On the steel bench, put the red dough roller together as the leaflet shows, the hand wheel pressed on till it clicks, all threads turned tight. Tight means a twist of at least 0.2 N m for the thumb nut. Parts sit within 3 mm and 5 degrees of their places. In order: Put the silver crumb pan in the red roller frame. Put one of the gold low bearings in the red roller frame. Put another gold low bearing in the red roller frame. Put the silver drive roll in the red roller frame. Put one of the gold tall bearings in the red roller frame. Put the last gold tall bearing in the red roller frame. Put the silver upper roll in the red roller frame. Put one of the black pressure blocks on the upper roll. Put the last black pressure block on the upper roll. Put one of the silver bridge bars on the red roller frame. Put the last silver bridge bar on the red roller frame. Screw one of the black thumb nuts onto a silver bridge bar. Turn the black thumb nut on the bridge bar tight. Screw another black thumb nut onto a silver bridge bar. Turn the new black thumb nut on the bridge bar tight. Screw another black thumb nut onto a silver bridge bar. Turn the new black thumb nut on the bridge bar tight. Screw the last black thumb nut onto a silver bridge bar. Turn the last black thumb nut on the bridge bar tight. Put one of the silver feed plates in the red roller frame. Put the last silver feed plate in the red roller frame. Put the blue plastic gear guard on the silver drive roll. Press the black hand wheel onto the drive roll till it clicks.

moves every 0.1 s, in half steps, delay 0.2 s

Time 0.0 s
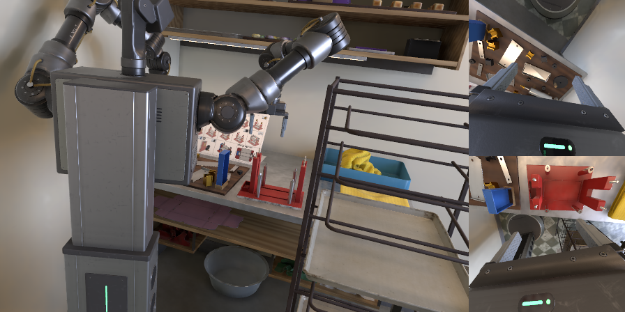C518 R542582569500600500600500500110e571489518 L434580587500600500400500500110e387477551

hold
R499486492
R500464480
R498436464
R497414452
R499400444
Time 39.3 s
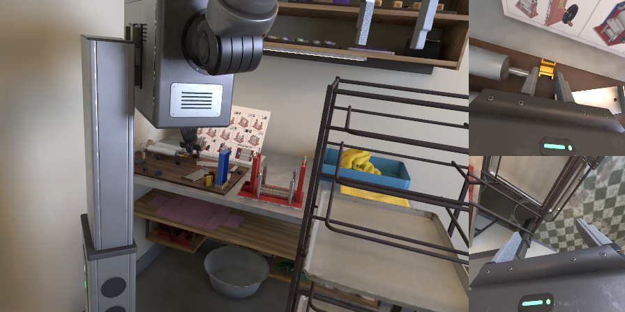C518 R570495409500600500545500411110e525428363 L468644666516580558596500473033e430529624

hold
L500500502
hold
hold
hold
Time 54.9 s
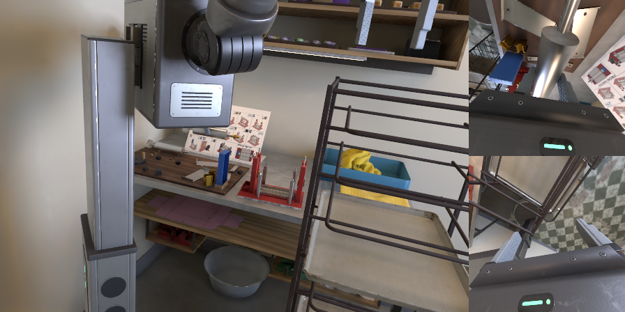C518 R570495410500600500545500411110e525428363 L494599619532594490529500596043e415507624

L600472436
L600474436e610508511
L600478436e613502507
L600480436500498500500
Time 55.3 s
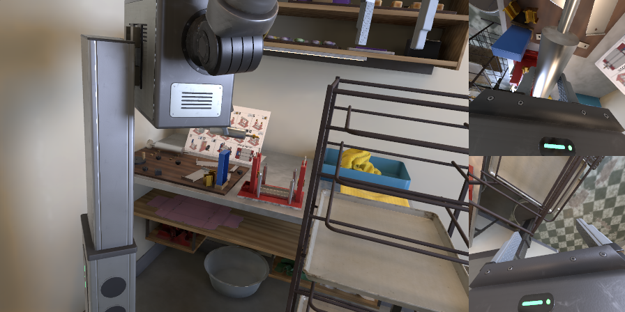C518 R570495410500600500545500411110e525428363 L511594608533594491528500596043e435510628

L600482436
L600486434
L600490432500500498500
L600498434
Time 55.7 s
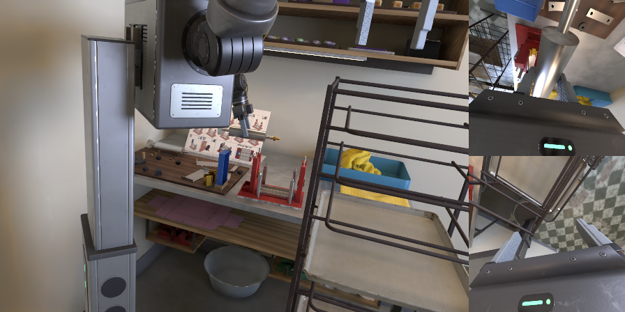C518 R570495410500600500545500411110e525428363 L532592596532594491527500596043e459512627

L596508436500498498500
L591524441e602518456
L578540450e586526455
L549562467e557540462
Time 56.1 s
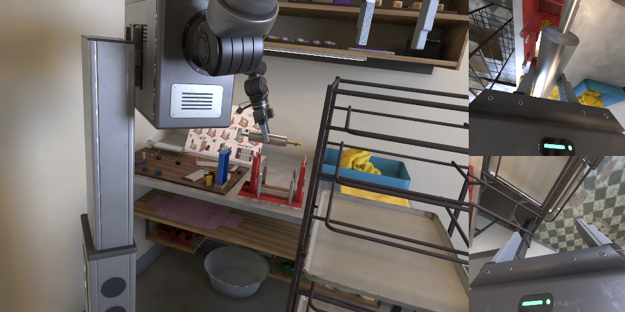C518 R570495410500600500545500411110e525428363 L554594582533594491526500597043e481515620

L522580482e528550473
L504584496e508548483
L496578502
L494564505
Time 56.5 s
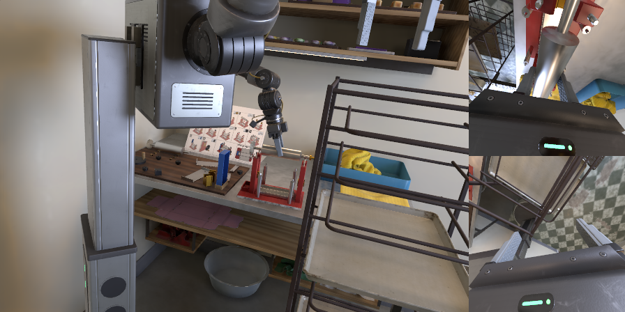C518 R571496409500600500545500411110e525428363 L562609577533594491526500597043e489524614

L496550502
L496534500
L496520500
L496506500
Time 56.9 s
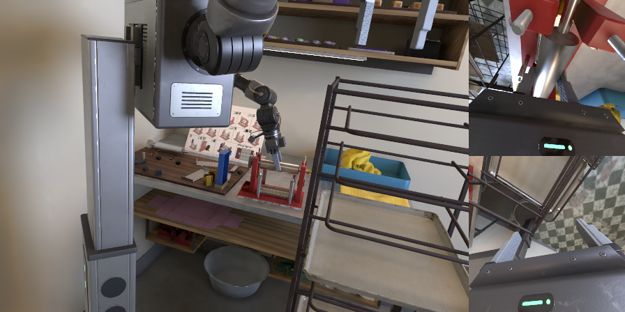C518 R570495410500600500545500411110e525428363 L561621577534594491526500597043e489531612

hold
L498496500500498500500
hold
hold
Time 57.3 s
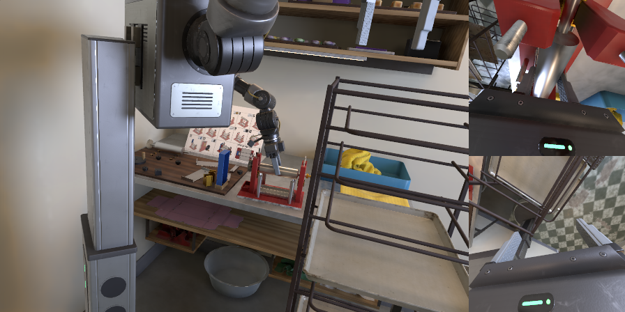C518 R570495410500600500545500411110e525428363 L561622577534594491525500597043e488532611

hold
hold
hold
hold
